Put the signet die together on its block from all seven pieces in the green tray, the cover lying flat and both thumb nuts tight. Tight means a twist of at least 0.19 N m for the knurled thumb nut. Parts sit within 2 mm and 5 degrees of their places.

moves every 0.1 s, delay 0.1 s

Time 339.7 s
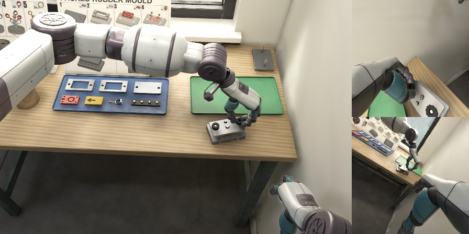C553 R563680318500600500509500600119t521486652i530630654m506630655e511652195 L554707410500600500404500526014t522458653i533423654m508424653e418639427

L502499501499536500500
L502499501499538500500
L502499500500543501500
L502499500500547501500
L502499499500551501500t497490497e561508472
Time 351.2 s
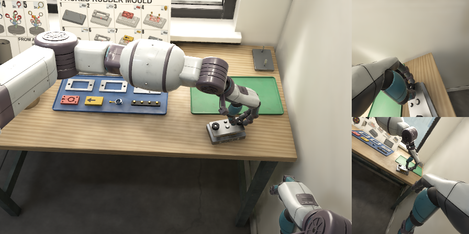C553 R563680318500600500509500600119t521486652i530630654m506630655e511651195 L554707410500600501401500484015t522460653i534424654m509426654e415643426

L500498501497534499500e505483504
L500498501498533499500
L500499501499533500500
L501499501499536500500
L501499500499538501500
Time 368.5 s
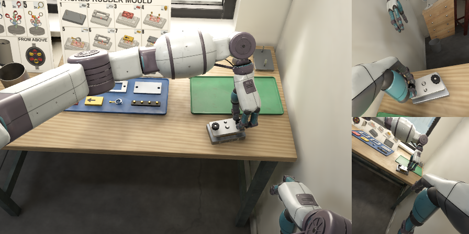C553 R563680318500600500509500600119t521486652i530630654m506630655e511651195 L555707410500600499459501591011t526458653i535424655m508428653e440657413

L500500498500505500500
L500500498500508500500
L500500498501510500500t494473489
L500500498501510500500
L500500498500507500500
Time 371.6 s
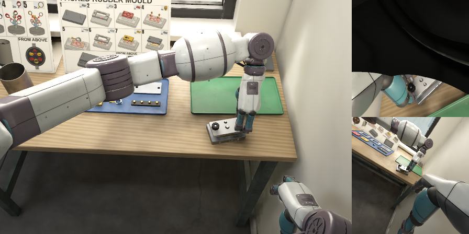C553 R563681318500600500509500600119t521486652i530630654m506630655e511651195 L556706409500600500495500600033t522469653i534415655m509415654e453654407

L494484500501464499500
L490489499500457499500
L486494498500454498500
L485498497500454498500
L486500496499458497500
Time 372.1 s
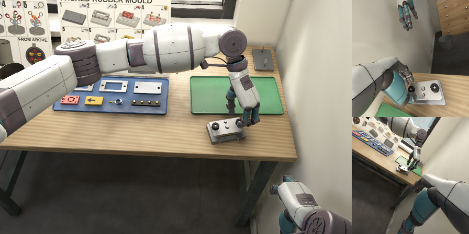C553 R563680318500600500509500600119t521486652i530630654m506630655e511652195 L550701409498600502424498565033t522469653i534415655m509416654e424651421

L487499496499461497500
L488499496500464498500
L488500496500466498500
L489501496499467498500
L489500497499468498500
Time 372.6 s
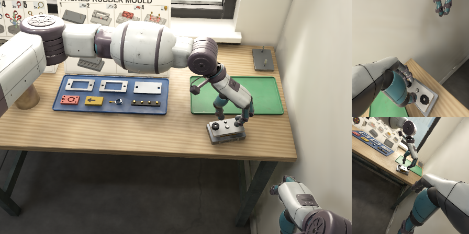C553 R563680318500600500509500600119t521486652i530630654m506630655e511652195 L544701407500600500401500514033t522469653i534415655m509416654e406638429

L489500497500468499500e488490503
L488500497501467499500
L488500496501464499500
L487501496501460499500
L486502497501456500500
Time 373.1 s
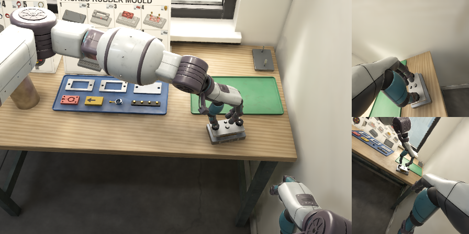C553 R563680318500600500509500600119t521486652i530630654m506630655e511651195 L537701405502600499416501446033t522469653i534415655m509416654e403638429

L487503497501455500500
L491508497501455500500
L495514498501457501500
L498515498501465502500e532543477
L500512499501475502500i500501500m500501500
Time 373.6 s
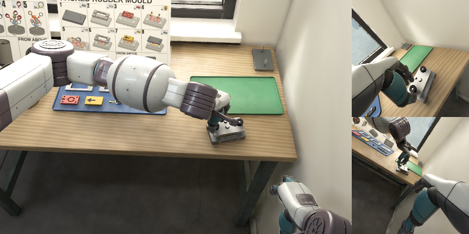C553 R563680318500600500509500600119t521486652i530630654m506630655e511651195 L534706405503600499468500405033t522469653i534415655m509416654e415660420

L500506499501486501500t500496500i500504500m500504500
L500503499501494501500i500505500m500505500
Lt500496500i500505500m500505500
Lt500496500i500505500m500505500
Li500505500m500505500
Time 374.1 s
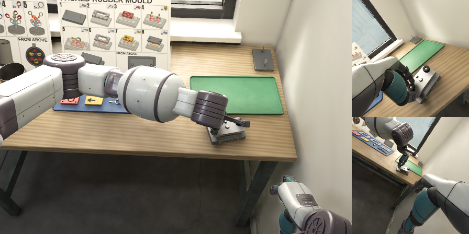C553 R563680318500600500509500600119t521486652i530630654m506630655e511651195 L534707405502600500481501402021t522464653i534422655m509423654e419664417

Lt500496500i500505500m500505500
Lt500496500i500501500m500505500
Lt500496500i500499500m499500500
Lt500493498i499505498m500503498
Lt501484495i498511497m499508496
Lt502475491i497516495m499513494
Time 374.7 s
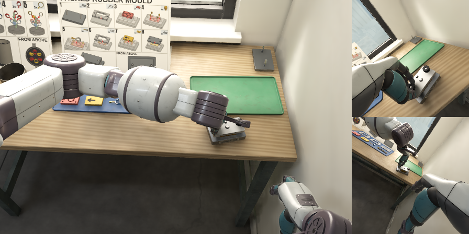C553 R563680318500600500509500600119t521486652i530630654m506630655e511651195 L534707404502600500480501402012t522459653i534425655m508428654e419664417

Lt502475491
L499500500t502474491i498515495m499512495
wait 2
Lm500511495
L500500501500508500500
L500500501500518501500
L500500501500529501500
L500500501499538500500
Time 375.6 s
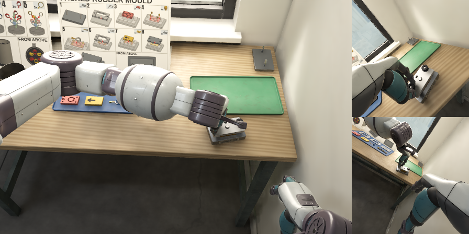C553 R563680318500600500509500600119t521486652i530630654m506630655e511651195 L534707405501600501459501409011t525459653i535425655m508430653e413659421

L500500501499544500500t498474490i496516494m500508496e464444526
L500500501499547500500
L500500501499547500500
L500500500498546500500t494475490m500506497
L501500500498541500500
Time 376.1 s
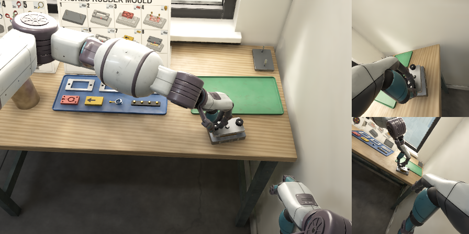C553 R563680318500600500509500600119t521486652i530630654m506630655e511652195 L533707405500600501407500464011t529459653i533423655m508432653e400632431

L501500499498536500500t491475490i498518494
L500500499499532500500
L501499498499531500500t491475490m501503498
L501499498499530500500t497476491m501501499
L501500498499530500500t496477491i497522492m501500500
